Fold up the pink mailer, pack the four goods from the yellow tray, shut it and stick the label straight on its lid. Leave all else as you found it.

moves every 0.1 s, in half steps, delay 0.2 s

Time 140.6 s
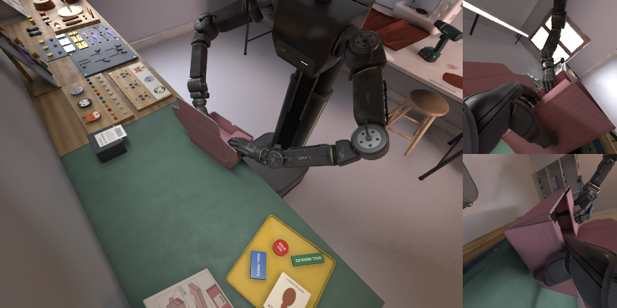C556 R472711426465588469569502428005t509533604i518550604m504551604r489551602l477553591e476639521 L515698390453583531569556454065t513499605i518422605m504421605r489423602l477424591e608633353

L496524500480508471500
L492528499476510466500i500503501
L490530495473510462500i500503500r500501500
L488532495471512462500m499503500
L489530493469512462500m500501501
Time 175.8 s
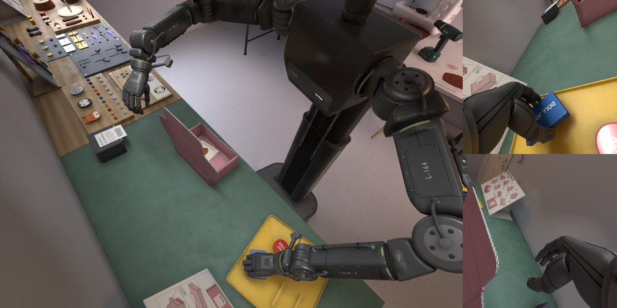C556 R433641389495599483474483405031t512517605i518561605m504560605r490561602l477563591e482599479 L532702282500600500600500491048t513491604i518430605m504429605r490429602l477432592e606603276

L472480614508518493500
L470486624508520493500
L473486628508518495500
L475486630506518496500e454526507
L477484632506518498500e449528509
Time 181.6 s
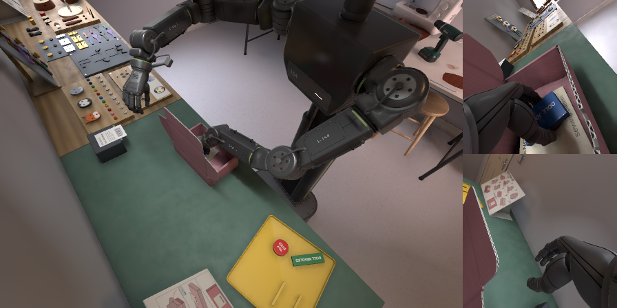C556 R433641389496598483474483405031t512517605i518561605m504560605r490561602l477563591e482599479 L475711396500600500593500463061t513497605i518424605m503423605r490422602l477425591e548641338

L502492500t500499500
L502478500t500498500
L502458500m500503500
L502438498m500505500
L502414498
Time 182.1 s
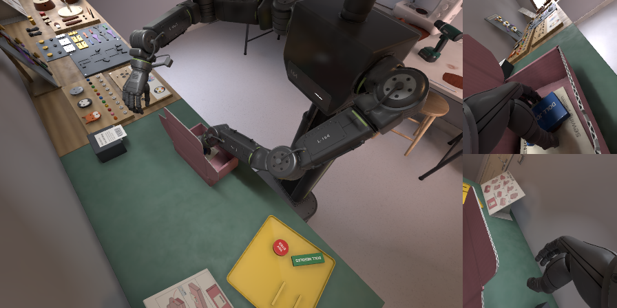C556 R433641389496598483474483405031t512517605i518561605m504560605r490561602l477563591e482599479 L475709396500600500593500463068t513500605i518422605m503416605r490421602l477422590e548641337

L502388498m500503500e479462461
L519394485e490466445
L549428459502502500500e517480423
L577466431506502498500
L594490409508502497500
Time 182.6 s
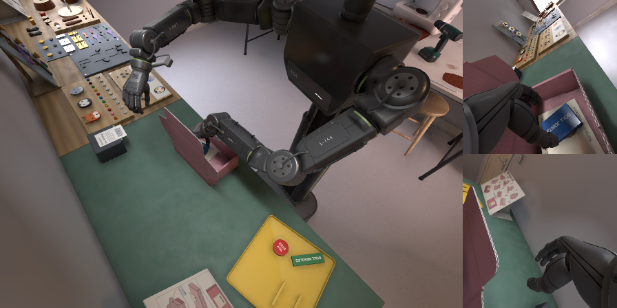C556 R433641389496598483474483405031t512517605i518561605m504560605r490561602l477563591e482599479 L476690395500600500593501463065t513499605i518422605m503422605r490421602l477422590e547636326

L602498401508500497500
L603502397506500498500
L601502397506500498500e599484397
L601502397504498498500e604476403
L601502397504498498500e608468410
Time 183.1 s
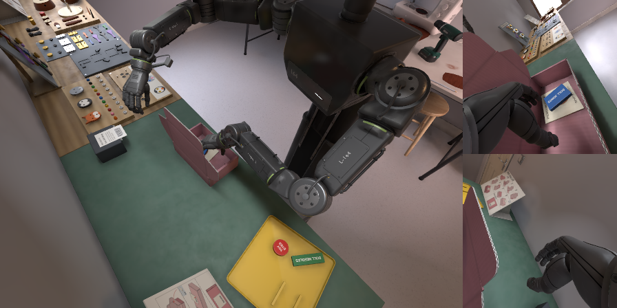C556 R433641389496598483474483405031t512517605i518561605m504560605r490561602l477563591e482598479 L495688376500600505593502462065t513499605i518422605m503422605r490421602l477422590e565636304

L599504395504496498500e613462420
L595508391502494498500
L591512388502494496500
L584512384500492496500
L578512380498490496500
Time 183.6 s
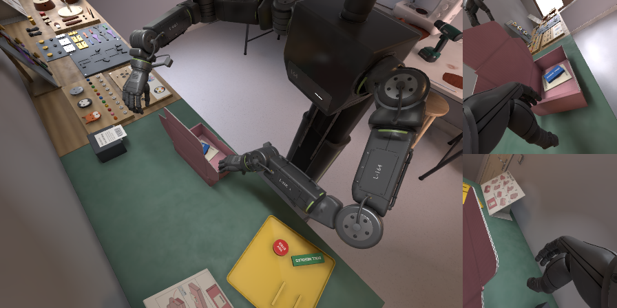C556 R433641389496598483474483405031t512517605i518561605m504560605r490561602l477563591e482599479 L515689355501600508594502465065t513499605i518422605m503422605r490421602l477422590e589628288

L574510381498488498500
L572510379496488498500
L572508379496488498500
L574506381494486500500
L576506381494484500500
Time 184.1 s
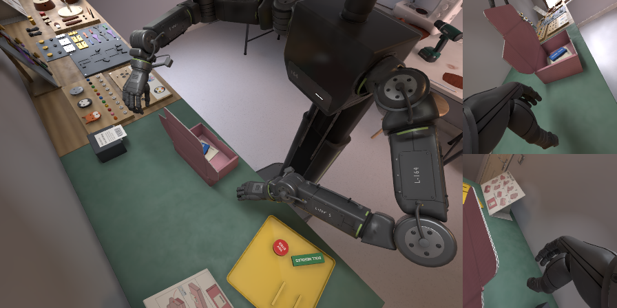C556 R433641389496598483474483405031t512517605i518561605m504560605r490561602l477563591e482599479 L531691330502600507596500472065t513499605i518422605m503422605r490421602l477422590e610615281

L576504383494484500500
L578504382494484500500
L578502384492484503500
L568500405492486503500
L542498443
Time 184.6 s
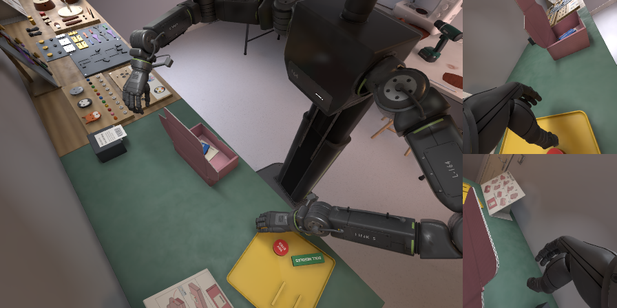C556 R433641389496598483474483405031t512517605i518561605m504560605r490561602l477563591e482599479 L546692305501600503598500482065t513499605i518422605m503422605r490421602l477422590e626602280

L520500477
L506500494
hold
hold
L500528502t500503500i500497500m500497500r500497500l499497499
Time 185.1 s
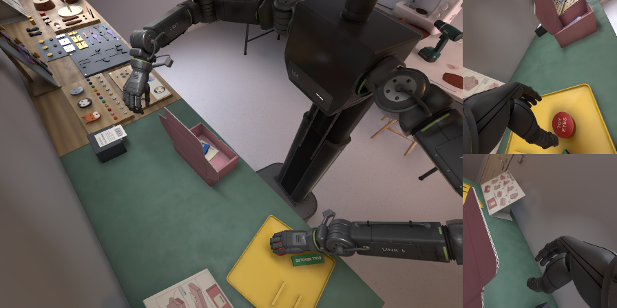C556 R433641389495599483474483405031t512517605i518561605m504560605r490561602l477563591e482599479 L553692295499600500599501487065t513499605i518422605m503422605r490421602l477422590e630598281

L498556500
L498572500r500498500
L498572500
L500564502
L502554502l500499500
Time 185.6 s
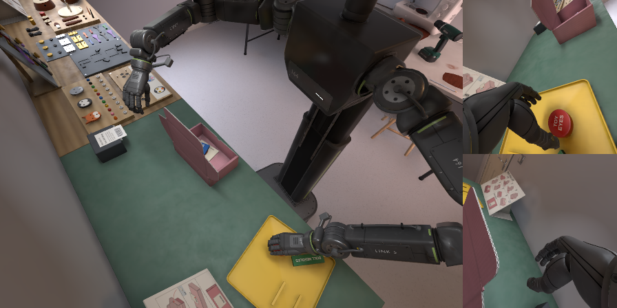C556 R433641389495599483474483405031t512517605i518561605m504560605r490561602l477563591e482599479 L553701294500600500599500487070t513502605i518419605m503419605r489418602l476419589e626605281

L502544502
L502534502
L502522502
hold
hold
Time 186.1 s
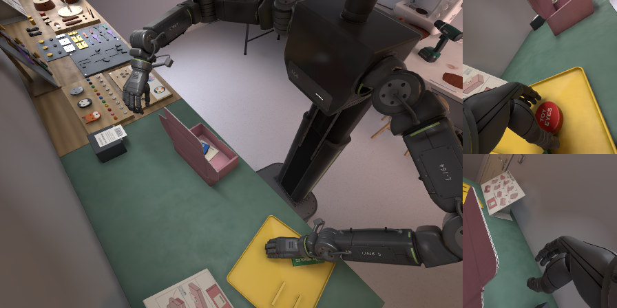C556 R433641389495598483474483405031t512517605i518561605m504560605r490561602l477563591e482599479 L553712294500600500599500487071t513502605i518419605m503419605r489418602l477419589e624612283

hold
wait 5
Lt500495500i500506500m500506500r500506500l500505502
Lt500489500i500511500m500512500r500511500l500511502
Lt500489500i500512500m500512500r500512500l500512502
Lt500490500i500512500m500512500r500512500l500512500
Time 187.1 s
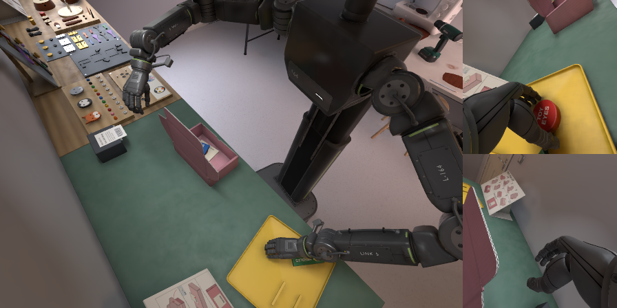C556 R433641389495599483474483405031t512517605i518561605m504560605r490561602l477563591e482599479 L553712294500600500599500487065t513500605i518423605m503422605r490422602l477422591e624613283

Lt500489500i500512500m500512500r500512500l500510500
L500500502t500499500i499500500m500500501r500504500l500501500
Lt500494500i499501500m500497500
Lt501488499i499503499m500498499
L502490502t501487499i500506499m500500499
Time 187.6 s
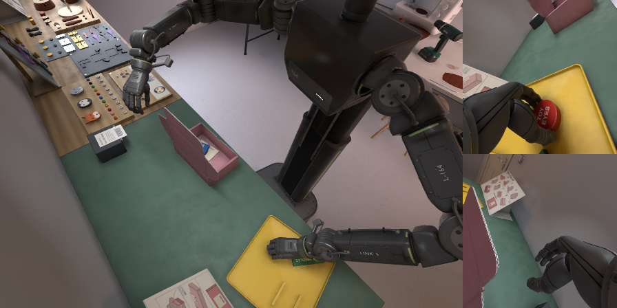C556 R433641389495598483474483405031t512517605i518561605m504560605r490561602l477563591e482599479 L553712294499600500599501487049t513494605i518432606m503434606r489437602l477436592e624613283

L502474502t501487499i500508499m500504499r500501500l500501500
L502448502t500488499i500510499m500506499r500503500l500503500
L500420504
L487418521502502500500
L464442555504506498500e483482489
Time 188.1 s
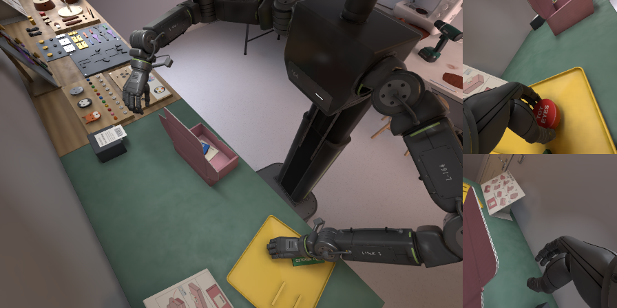C556 R433641389496599483474483405031t512517605i518561605m504560605r490561602l477563591e482599479 L552707294500600500599500487047t513491605i518430605m503432605r489437602l477436592e626607282

L442468586504508498500e459516491
L427482607504510498500
L423486613504510498500
L426484615504510500500
L428482617502510500500
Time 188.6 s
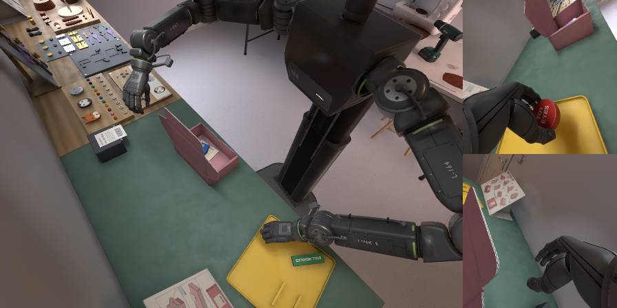C556 R433641389495599483474483405031t512517605i518561605m504560605r490561602l477563591e482599479 L543697308501600502599499483047t513492605i518431605m503433605r489439602l477437592e619609280

L430482619502508502500
L432480619502508502500
L434480619502508502500
L434478619500508502500e404558535
L434476619500506502500e401556541
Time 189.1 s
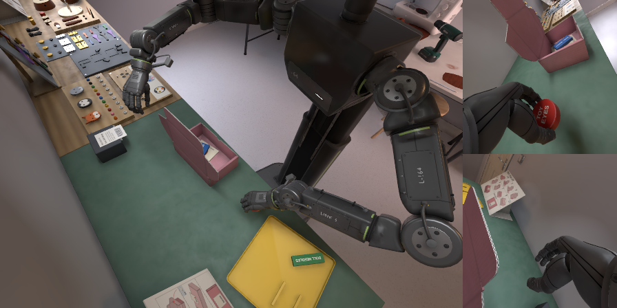C556 R433641389495599483474483405031t512517605i518561605m504560605r490561602l477563591e482599479 L527694332501600503597499476047t512492605i518431605m503433605r489439602l477437592e603623283

L432476619500506504500e397552549
L432476617e396550559
L430478615498504502500e392544567
L427484613e393540577
L426492615496502502500e394536587
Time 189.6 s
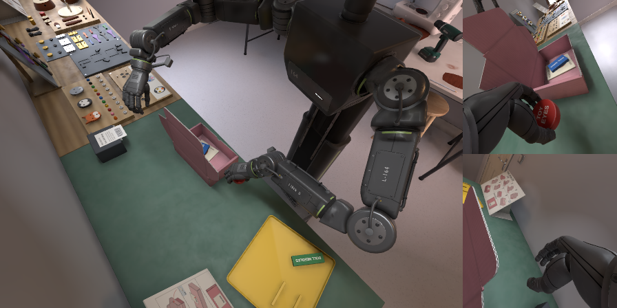C556 R433641389495599483474483405031t512517605i518561605m504560605r490561602l477563591e482599479 L512690357501600504596500472047t512492605i518431605m503433605r489439602l477437592e581634294

L428502615496502502500e400532599
L442506596496502502500e422524587
L466504560
hold
hold
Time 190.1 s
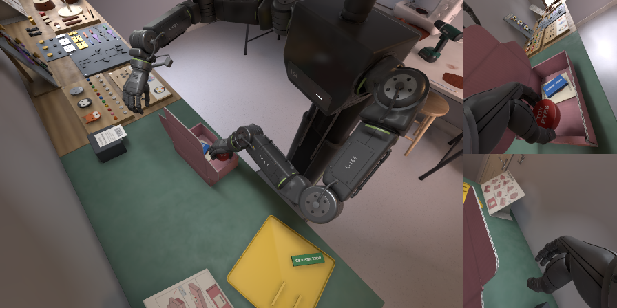C556 R433641389496598483474483405031t512517605i518561605m504560605r490561602l477563591e482599479 L497689380500600501596500471047t512492605i518431605m503433605r489439602l477437592e562640311

hold
hold
hold
L502500500
hold
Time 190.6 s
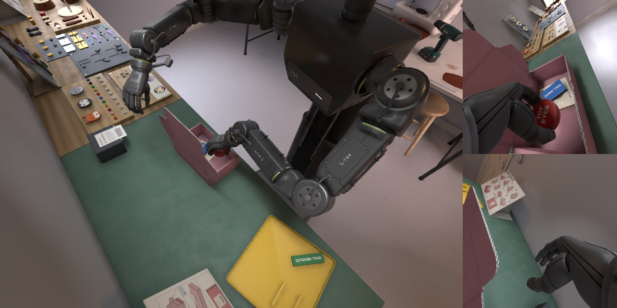C556 R433641389496598483474483405031t512517605i518561605m504560605r490561602l477563591e482599479 L496689381500600501596500471047t512492605i518431605m503433605r489439602l477437592e562640312

L504500498
hold
L504500498
hold
hold
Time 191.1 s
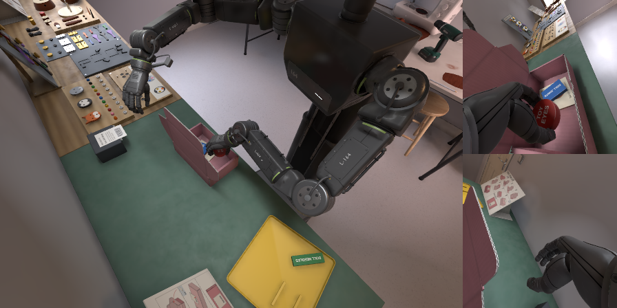C556 R433641389496598483474483405031t512517605i518561605m504560605r490561602l477563591e482599479 L496690381500600501596500471047t512492605i518431605m503433605r489439602l477437592e562640312

L502528500
L502556500
L502576500
L502578500
L502570500
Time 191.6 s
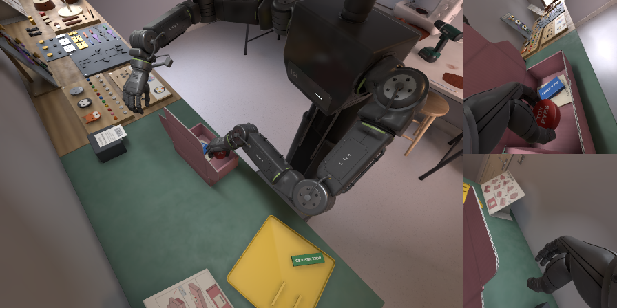C556 R433641389496598483474483405031t512517605i518561605m504560605r490561602l477563591e482599479 L496697381500600501596500471047t512492605i518431605m503433605r489439602l477437592e564643314

L504560498e503514518
L504546498
L504534498
L502526500500498500500
L502522500
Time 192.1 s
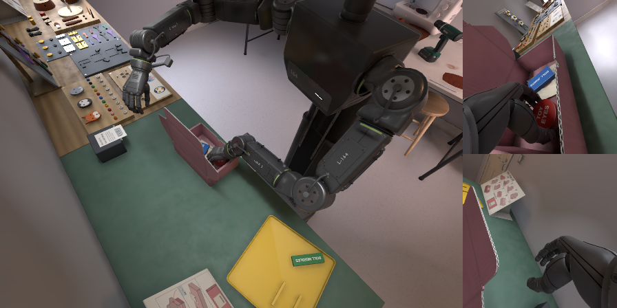C556 R433641389496598483474483405031t512517605i518561605m504560605r490561602l477563591e482599479 L496710381500600500596500471047t512492605i518431605m503433605r489439602l477437592e565646317

L502514500
hold
hold
hold
Lt501494500i500505500m500502500
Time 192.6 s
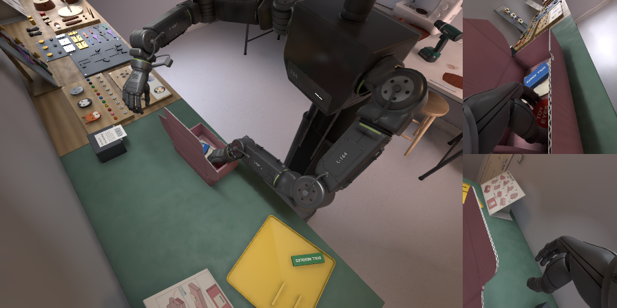C556 R433641389496598483474483405031t512517605i518561605m504560605r490561602l477563591e482599479 L496713381500600500596500471049t513493605i518430605m503433605r489439602l477437592e566647319

Lt500501500i500501500m500501500
Li500499500m500499500r500499500l500499500
Lt500501500i500498500m500498500r500498500l500498500
Lt500501500i500497500m500497500r500497500l500497500
Lt500502500i500497500m500496500r500496500l500496500
L502500500t500507500i500492500m500489500r500487500l500490500
Lm500487500r500485500l500488499
Lm500488500
Lm500492500l500495498
L502492500
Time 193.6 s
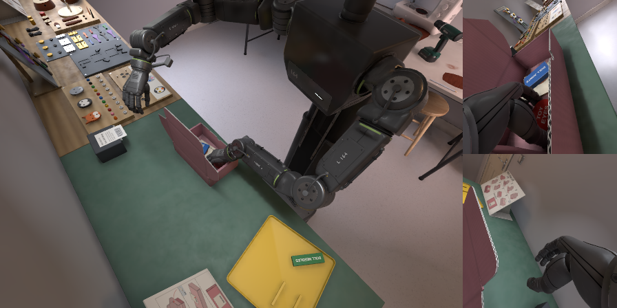C556 R433641389496598483474483405031t512517605i518561605m504560605r490561602l477563591e482599479 L496713381500600500596500471066t513500605i518422605m503421605r489424602l477424591e566647319

L502480500t500499500
L502460500t500494500i500503500m500503500
L502440498t500489501i500506501m500506501
L502414500t500488501i500506501m500506501
L502392500t500505500i500497500m500502500e478464469
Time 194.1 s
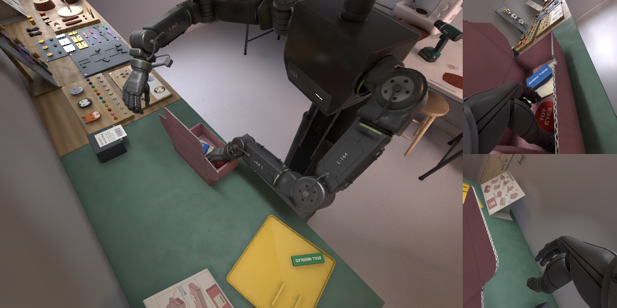C556 R433641389496598483474483405031t512517605i518561605m504560605r490561602l477563591e482599479 L496707381500600500596500471062t513496605i518424606m503418605r489421602l477422591e565646317

L515396483498506504500
L537424451499516512500t500509499
L561460422499524518500
L577486401497530522500
L587502392497532522500
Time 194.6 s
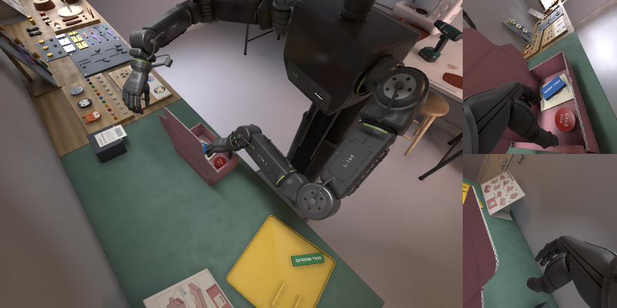C556 R433641389496598483474483405031t512517605i518561605m504560605r490561602l477563591e482598479 L500690375494600500593505465067t512500605i518421606m503421605r489421602l477422590e568639305

L591512390497534520500e616440406
L593518391495534518500e615432418
L593522393495534516500e608428433
L593524393495532514500e603426445
L593524393495532514500e591424456
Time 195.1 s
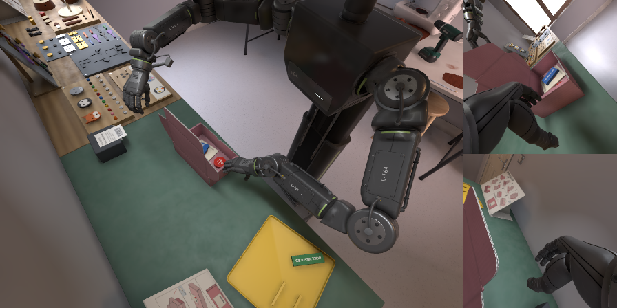C556 R433641389496598483474483405031t512517605i518561605m504560605r490561602l477563591e482599479 L516691355481598500582517446067t512501605i518421606m503420605r489421602l477421590e588631289

L593522395493532513500
L593518395493532511500
L593514395490534507500
L593510395490534505500
L591506396490534503500
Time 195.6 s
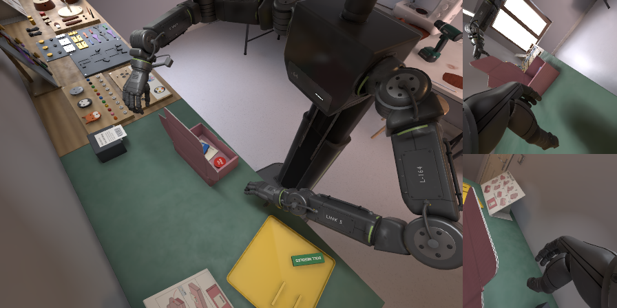C556 R433641389495598483474483405031t512517605i518561605m504560605r490561602l477563591e482599479 L537696331471596501563521425067t512501605i518421606m503420605r489421602l477421590e609611279

L593504395488534501500e527430490
L593500395488536499500e540444497
L593496395486538495500e552460504
L593492395483538493500e559472510
L593488395483538491500e563482516
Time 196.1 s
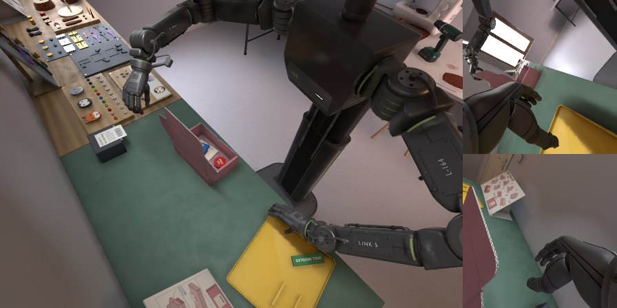C556 R433641389496598483474483405031t512517605i518561605m504560605r490561602l477563591e482599479 L556696309468595502541516410067t512501605i518421606m503420605r489421602l477421590e618597277

L593484395481538489500e563490520
L591480396481538487500e557492520
L576482413483532489500
L548488445
hold
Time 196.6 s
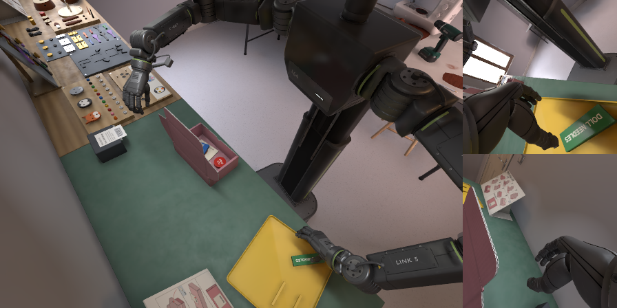C556 R433641389495598483474483405031t512517605i518561605m504560605r490561602l477563591e482599479 L575693288474597499516503401067t512501605i518421606m503421605r489421602l477421590e631594281

hold
L500498498498500498500
hold
hold
hold
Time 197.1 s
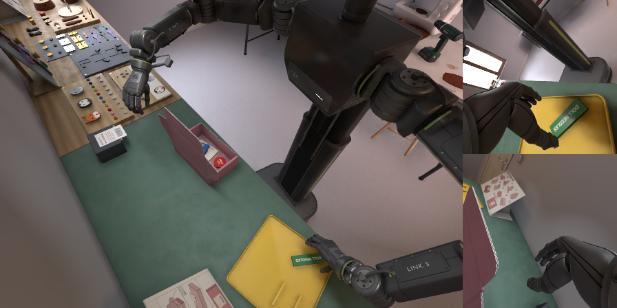C556 R433641389496599483474483405031t512517605i518561605m504560605r490561602l477563591e482599479 L577692285476597497513500401067t512501605i518421606m503420605r489421602l477421590e632593281

hold
hold
L498500502
L498498502
hold
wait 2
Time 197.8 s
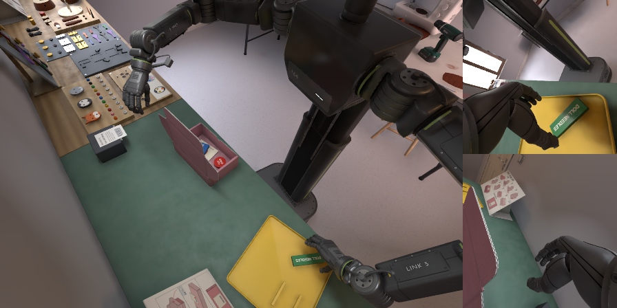C556 R433641389495599483474483405031t512517605i518561605m504560605r490561602l477563591e482599479 L577692285476597497513500401067t512501605i518421606m503420605r489421602l477421590e632593281

L500526506500504500500t500498500i500502500m500503500r500503500l500503501
L497554508500506500500t500496500i500504500m500505500r500505500l500505501e453524485
L497574508500506500500t500496500m500505500r500505500l500505501e445540486
L498574506500504500500t500496500i500504500m500505500r500505500
L500564506t500496500i500504500m500505500r500504500
L502554504t500496500i500504500r500503500l499498499
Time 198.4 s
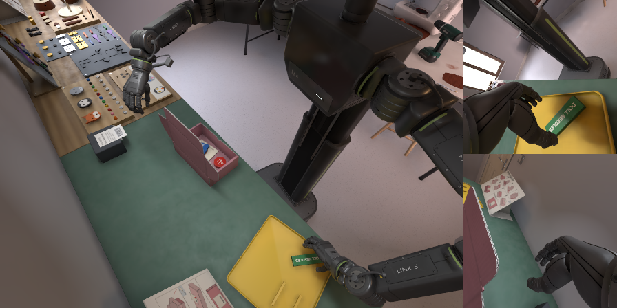C556 R433641389495599483474483405031t512517605i518561605m504560605r490561602l477563591e482599479 L576701286476597498510500401059t513497605i518425606m503425605r489426602l478429593e624598279

L502544502t500499500i499500500m500501500
L502536502t500494500i500503500m500502500
Lt500499500i500500499m500501500l499497499
L500510500t500495500i500503500m500502500
Lt500501500i500501500m500499500
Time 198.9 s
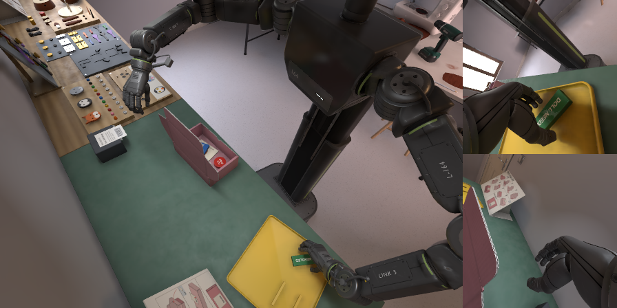C556 R433641389495599483474483405031t512517605i518561605m504560605r490561602l477563591e482598479 L576711286476597498509501400049t513492605i518429606m503430605r490429602l478431593e619604279

Li500501500
Lm500499500
hold
Lt500495500i500506500m500505500r500505500l499499499
Lt500495500l499499499
Lm500505500r500505500l499498499
